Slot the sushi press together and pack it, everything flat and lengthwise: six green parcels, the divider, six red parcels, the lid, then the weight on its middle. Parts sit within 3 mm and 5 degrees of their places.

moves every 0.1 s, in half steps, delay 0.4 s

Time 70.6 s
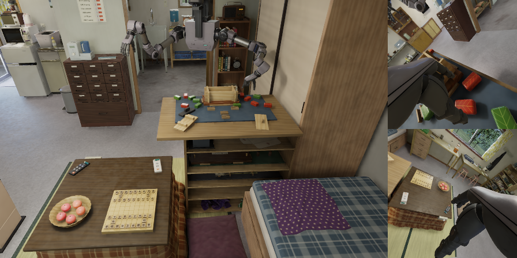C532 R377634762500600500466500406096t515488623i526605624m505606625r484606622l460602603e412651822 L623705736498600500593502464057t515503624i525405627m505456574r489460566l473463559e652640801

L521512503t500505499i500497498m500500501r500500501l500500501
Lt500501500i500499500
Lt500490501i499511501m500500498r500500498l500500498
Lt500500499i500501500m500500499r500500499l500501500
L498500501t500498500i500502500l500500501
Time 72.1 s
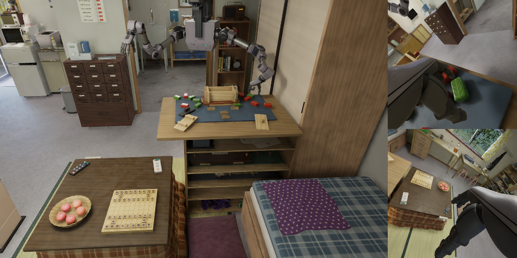C532 R377634762500600500466500406096t515488623i526605624m505606625r484606622l460602603e412651822 L634716741501600500589500455051t515499624i525408626m505456574r489460566l473463560e651645803

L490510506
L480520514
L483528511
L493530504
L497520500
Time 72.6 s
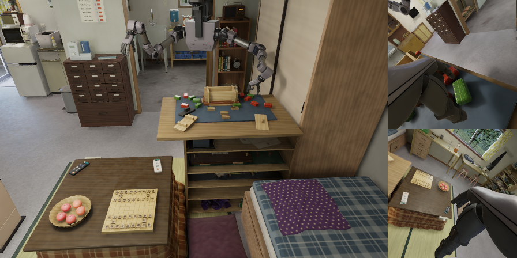C532 R377634762500600500466500406096t515488623i526605624m505606625r484606622l460602603e412651822 L632716741500600500590500456051t515499624i525408626m505456574r489460566l473463560e652643804

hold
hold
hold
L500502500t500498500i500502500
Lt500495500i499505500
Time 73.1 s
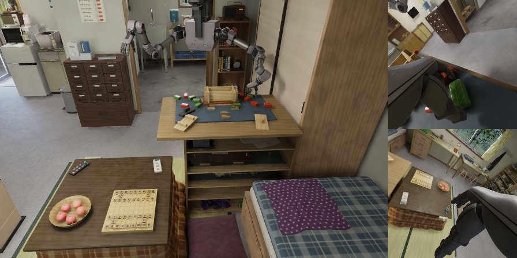C532 R377634762500600500466500406096t515488623i526605624m505606625r484606622l460602603e412651822 L629722743500600500590500456051t515499624i525408626m505456574r489460566l473463560e651648805

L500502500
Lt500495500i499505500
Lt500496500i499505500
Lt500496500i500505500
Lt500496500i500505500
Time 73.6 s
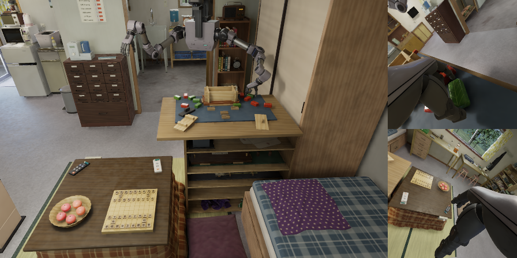C532 R377634762500600500466500406096t515488623i526605624m505606625r484606622l460602603e412651822 L629722743500600500590500456046t515496624i524412626m505456574r489460566l473463560e650649805

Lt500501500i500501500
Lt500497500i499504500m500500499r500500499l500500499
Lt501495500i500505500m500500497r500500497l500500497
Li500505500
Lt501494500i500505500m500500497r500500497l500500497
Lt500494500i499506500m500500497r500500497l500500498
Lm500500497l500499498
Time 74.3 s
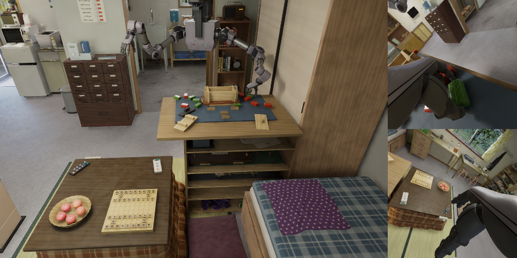C532 R377634762500600500466500406096t515488623i526605624m505606625r484606622l460602603e412651822 L629723743500600500590500456040t515492624i524418626m505456574r489460566l473463559e650649805

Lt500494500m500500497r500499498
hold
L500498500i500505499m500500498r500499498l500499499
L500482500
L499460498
